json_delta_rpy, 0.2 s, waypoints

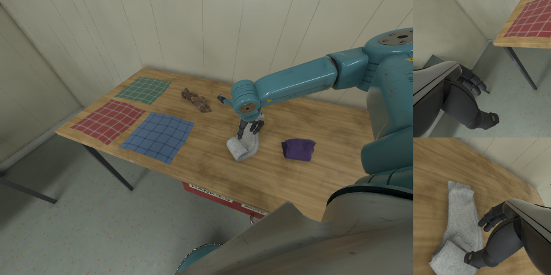R 421 -358 880, -1 11 -99, 10 -99 -11, 56, tips 15 11 125, 22 82 126, 4 82 126. L 515 380 953, 0 0 -100, -95 -30 1, 50, tips 15 -14 124, 21 -79 125, 4 -79 125. Base. Head -28 50. Camera 152 -36 1316, 57 -30 -77, -47 -88 0

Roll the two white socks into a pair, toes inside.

{"right": {"position": {"x": -1.7, "y": 5.3, "z": -1.0}, "rotation": {"roll": -0.4, "pitch": 0.2, "yaw": 0.0}, "grip": 0.59, "thumb": {"thumb_x": 0.2, "thumb_y": -0.3, "thumb_z": 0.0}, "index": {"index_x": -0.1, "index_y": -0.6, "index_z": 0.0}, "middle": {"middle_x": 0.0, "middle_y": 0.2, "middle_z": 0.0}}, "left": {"position": {"x": -0.1, "y": 0.0, "z": -0.1}, "thumb": {"thumb_x": 0.1, "thumb_y": 0.3, "thumb_z": 0.0}, "index": {"index_x": -0.1, "index_y": 0.2, "index_z": 0.0}, "middle": {"middle_x": 0.1, "middle_y": 0.5, "middle_z": 0.0}}, "base": {"forward": -0.1, "left": -0.1, "turn_left": 0.0}, "head": {"pan": -0.1, "tilt": 0.0}}
